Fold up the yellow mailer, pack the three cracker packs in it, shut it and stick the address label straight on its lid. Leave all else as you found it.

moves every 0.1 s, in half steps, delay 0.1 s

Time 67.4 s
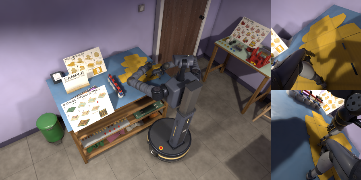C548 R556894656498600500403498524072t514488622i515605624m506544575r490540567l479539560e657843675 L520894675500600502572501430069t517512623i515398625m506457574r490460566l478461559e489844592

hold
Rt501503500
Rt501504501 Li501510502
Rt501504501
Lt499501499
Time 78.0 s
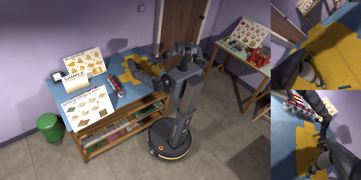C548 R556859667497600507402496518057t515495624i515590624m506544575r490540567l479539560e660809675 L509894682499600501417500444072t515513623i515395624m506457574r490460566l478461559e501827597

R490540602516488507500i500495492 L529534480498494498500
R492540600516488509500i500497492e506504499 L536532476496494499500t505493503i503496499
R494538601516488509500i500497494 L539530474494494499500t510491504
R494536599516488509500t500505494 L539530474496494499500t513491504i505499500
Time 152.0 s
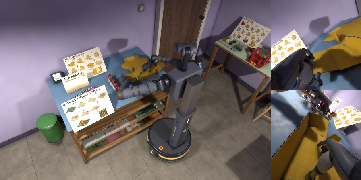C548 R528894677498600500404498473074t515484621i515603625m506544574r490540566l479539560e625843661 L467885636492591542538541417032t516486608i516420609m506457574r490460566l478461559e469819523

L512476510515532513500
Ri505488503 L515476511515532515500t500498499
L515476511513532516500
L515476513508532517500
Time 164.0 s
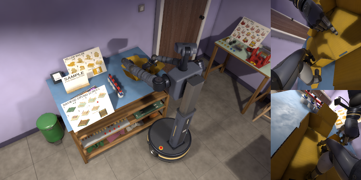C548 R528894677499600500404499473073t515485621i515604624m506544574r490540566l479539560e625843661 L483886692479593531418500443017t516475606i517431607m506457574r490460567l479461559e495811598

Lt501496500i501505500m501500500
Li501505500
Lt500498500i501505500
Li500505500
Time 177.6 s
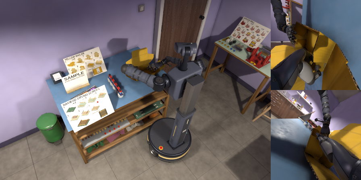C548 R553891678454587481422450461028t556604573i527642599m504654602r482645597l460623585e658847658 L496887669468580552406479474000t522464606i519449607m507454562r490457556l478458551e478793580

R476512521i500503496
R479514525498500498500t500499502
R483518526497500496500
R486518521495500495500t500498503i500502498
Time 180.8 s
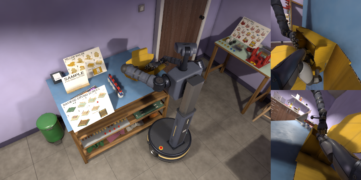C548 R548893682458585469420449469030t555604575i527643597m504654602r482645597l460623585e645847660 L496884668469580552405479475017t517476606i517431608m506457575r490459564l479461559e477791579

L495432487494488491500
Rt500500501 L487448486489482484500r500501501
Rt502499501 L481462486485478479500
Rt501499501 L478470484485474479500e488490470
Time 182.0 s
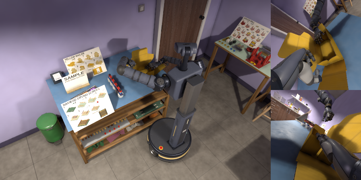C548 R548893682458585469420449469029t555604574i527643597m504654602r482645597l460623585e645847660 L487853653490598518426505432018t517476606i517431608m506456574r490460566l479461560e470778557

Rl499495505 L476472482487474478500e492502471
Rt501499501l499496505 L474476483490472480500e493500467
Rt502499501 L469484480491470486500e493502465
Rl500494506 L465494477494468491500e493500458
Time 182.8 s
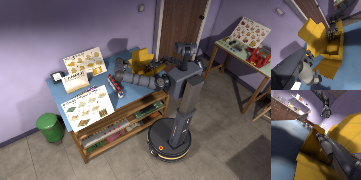C548 R548893682458585469420449469030t556604574i527643597m504654602r482645597l460623585e645847660 L475847642503600508464509407018t517476606i517431608m506456574r490460566l479461560e467779542

Rt499499502 L458508476500464500500e500496461
L458510476498464500500e501496467
L461510477498466500500e507474476
L473506489498478500500e509468492
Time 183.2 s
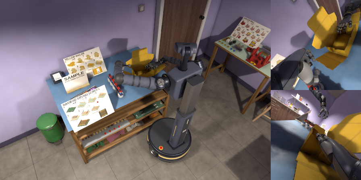C548 R548893682458585469420449469029t554604574i527643597m504654602r482645597l460623585e645847660 L466848635501600509490509401018t517476606i517431608m506456574r490460566l479461560e467778533

L490502500
Rt499500501l500494506
L497504505500500500500
Rt498500501
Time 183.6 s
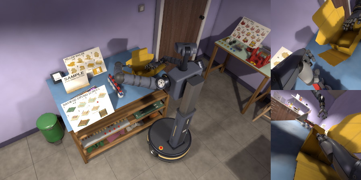C548 R548893682458585469420449469029t554604574i527643597m504654602r482645597l460623585e645847660 L463848633500600508500508400018t517476606i517431608m506456574r490460566l479461560e468774532

Rt497500501l500495506
Rt496500502l499496505
hold
L497502507
Rt497501501l500495506
Rt496501501 L499502506
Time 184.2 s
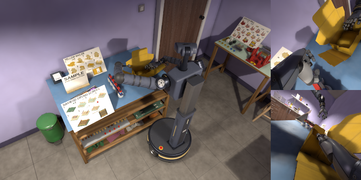C548 R548893682457585469420449469029t552605575i527643597m504654602r482645597l460624584e645847660 L463848633500600509500509400018t517476606i517431608m506456574r490460566l479461560e468774532

Rt497501501l500494507
Rt500499500l500492508
Rt501499500
hold
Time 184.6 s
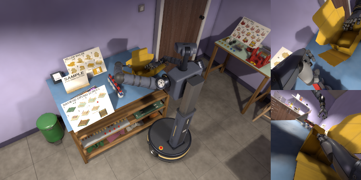C548 R548893682457585470420449469028t550605574i527643597m504654602r482645597l460622586e645847660 L463848633500600509500509400018t517476606i517431608m506456574r490460566l479461560e468774532

Rt500500501 Lt500500502i500499502
Rt499500501l499494505 Lt500505508i499492510m499499511r500501505l500500501
Lt502518517i501478517m498488533r499498527l501502514
Rt500499501l499495505 Lt499530515i503471513m498459547r497473550l499490538
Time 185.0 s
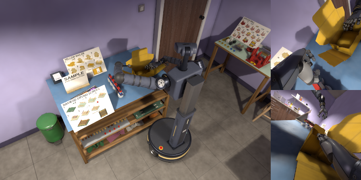C548 R548894682458585469420449469027t550606574i527643597m504654602r482645597l461620587e645847660 L463848633500600509500509400029t518482615i516421619m505456588r490462574l479462563e468774532

Rt502498501 Lt500529509i504477506m499446539r496445550l493458547
Rl499497504 Lt498520501i504489501m500455518r498437528l491438529
Lt498508499i502494499m500473503r500464508l494448507
Rt501499502 Lt498503499m500487499r501483498l499474495
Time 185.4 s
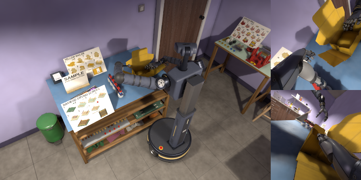C548 R548894682458585469420449469028t550605574i527643597m504654602r482645597l460622586e645847660 L463848634500600509500509400096t517511623i521397625m504401626r487401623l471407607e468774532

Rt503498502 Lr500492498l501491496
Rt502499502 Ll500494497
Rt500499502 L502502508502502500500l500496498
L507500515504504499500r500499500
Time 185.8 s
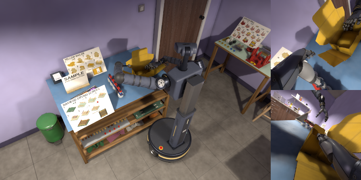C548 R548894682458585469420449469028t550605574i527643597m504654602r482645597l460622586e645847660 L463848634500600510499510400096t515512623i521395624m504394625r487393621l472397603e468774532

Rt500499502l499495506 L515496521508506498500
L520492529512510498500e498504502
Rl499495506 L525490534516512497500e497510505
Rt501499501l499496505 L528486539520514496500e496514503
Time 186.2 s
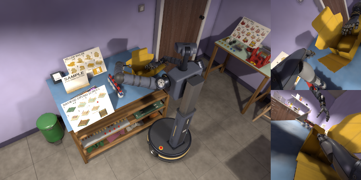C548 R548893682458585469420449469028t550605575i527643597m504654602r482645597l460623585e645847660 L468845639502598518493518402096t515512623i521395624m504394625r487393622l472396602e468776533

L529480543524514497500e495522503
L530474547528512498500e495522503
Rl499495506 L528472547531510500500e495524505
Rl500494507 L522466549533506501500e495528505
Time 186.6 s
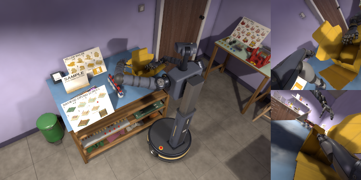C548 R548893682457585470420449468028t550605575i527643597m504654602r482645597l460625582e645847660 L475839649506593537484538409096t515512623i521395624m504394625r487393622l472396602e467780534

L516462550535502501500e495528505
Rt501500500 L508462547535498503500e495530505
L496464542532492508500
Rl499494506 L485466536528486508500
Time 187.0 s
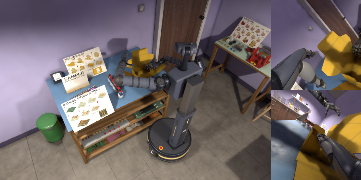C548 R548893682457585470420449469028t551605574i527643597m504654602r482645597l460624584e645847660 L477831658503582557483557420096t515512623i521395624m504394625r487393622l472396602e466784535

L476472532524480509500e496538501
Rt499500500l499493507 L466480523518476510500e497538496
L456492513511472512500e498540498
Rl499494507 L450502506504470511500e497538496
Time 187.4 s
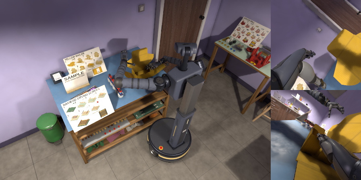C548 R548894682457585469420449469028t550606574i527643597m504654602r482645597l460622585e645847660 L471824663487571569490569428096t515512623i521395624m504394625r487393622l472396602e465791535

Rt499500501 L446514497494468511500e501536496
Rl499494506 L446528487486470509500e501534494
Rl499494506 L452538477477474507500e502534489
Rt500499501 L459546470470478504500e502530489
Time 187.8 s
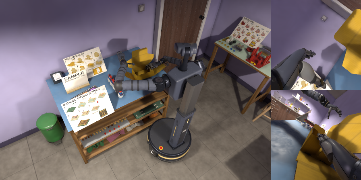C548 R548893682457585470420449468027t550606574i527643597m504654602r482645597l460622586e646847660 L459828660467573559503564423096t515512623i521395624m504394625r487393622l472396602e465799534

Rl499495505 L466554462465482501500e502528491
Rt502498501 L468550462466486493500e502528491
Rt502498502l500495506 L470542463468490484500e504528489
Rl500495506 L478538462470494482500e504524491
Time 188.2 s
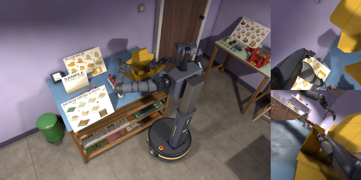C548 R548894682458585470420449469028t549606574i527643597m504654602r482645597l460621586e646847660 L452838650463586535515543411096t515512623i521395624m504394625r487393622l472396602e466805532

Rt501499502l500495506 L488534464471498479500e504522489
Rl499495505 L497530466475502479500e503516493
L506526468479506478500e504518489
L508520470481510479500e504516489
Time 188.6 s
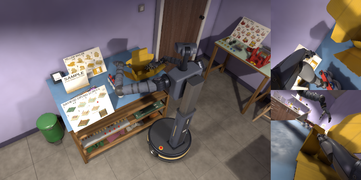C548 R548893682458585469420449469028t550605575i527643597m504654602r482645597l461622586e645847660 L451846639480597516520520404096t515512623i521395624m504394625r487393622l472396602e467811529

Rt501499501 L511516473484512481500e503512493
L512512479488512482500e503510493
Rl499495505 L513508483490510484500e503510493
Rt501499501 L512506487493510487500e503508493
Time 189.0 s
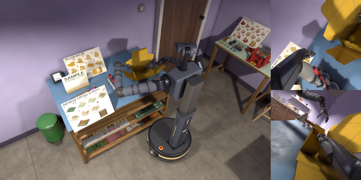C548 R548894682458585469420449469028t550605575i527643597m504654602r482645597l461622586e645847660 L455848633492599509514510401096t515512623i521395624m504394625r487393622l472396602e467813528

Rl499495506 L508504490494508491500e502506498
L503504495496506493500e502506498
Rl498495506 L502502500
Rl498495506
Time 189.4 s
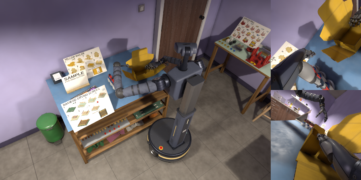C548 R548893682457585469420449469028t550605575i527643597m504654602r482645597l460623585e645847660 L457848630499600506509506401096t515512623i521395624m504394625r487393622l472396602e468814527

Rt501500500l498495505 L497504505498500500500
Rl499496505 L497504507
Rl499494507
hold
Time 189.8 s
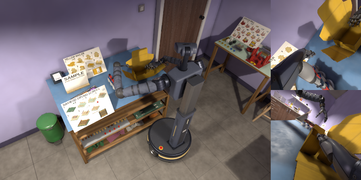C548 R548893682457585470420449468028t551605574i527643597m504654602r482645597l459624584e645847660 L457848630499600505508505401096t515512623i521395624m504394625r487393622l472396602e468814527

Rl500494507
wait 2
Rl500493507
hold
Rl499494506
Rt500499501l499495505
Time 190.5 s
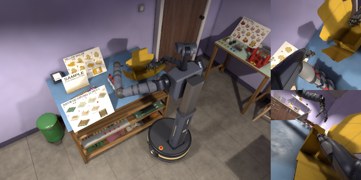C548 R548894682458585470420449469028t551606573i527643597m504654602r482645597l460622586e645847660 L457848630499600505508505401096t515512623i521395624m504394625r487393622l472396602e468814527

Rl500494506
Rl500494506
Rt500499502
Rl499494505
Rl499495505
hold
L497506505t500491501i500507501m500504500r500504500l500503502
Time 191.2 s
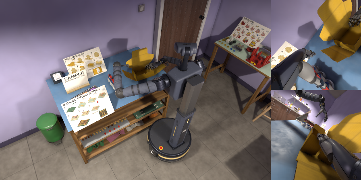C548 R548894682458585469420449469028t550606574i527643597m504654602r482645597l461620587e645847660 L457848630499600505508505401096t515512623i521395624m504394625r487393622l472396602e468814527

Rl499496505 L499514504t500483501i500515501m500512500r500512500l501509505
L499526504496498499500i500514501m500512500r500512500
L499530504t500488500i500511500m500512500r500512500l501509504
Rt501499502l499496505 L499532506496498499500i500504500m500510500r500510500l500509503
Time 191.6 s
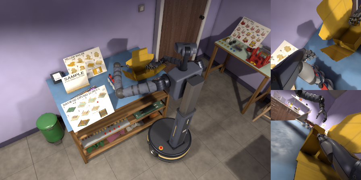C548 R548893682458585469420449469028t550605574i527643597m504654602r482645597l460622585e645847660 L457852630500600504509504401072t515495624i521410626m504406625r487406622l473405607e468816527

L499532504496498499500i500504500m500505500r500505500
Rl499496505 L499530504496498499500i500499500m500501500r500504500
L499530506496498499500i500502500m500502500
Rt501499501l499494507 L499532506
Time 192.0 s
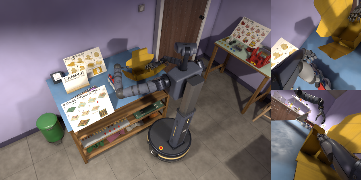C548 R548893682457585470420449469028t551605575i527643597m504654602r482645597l460625583e645847660 L457857630500600501511501401065t515492624i521412626m504412625r487412622l472412609e468817528

L501538506498498500500
Rt502499500l499492508 L504546507
L506552507
Rt501499500 L504556507
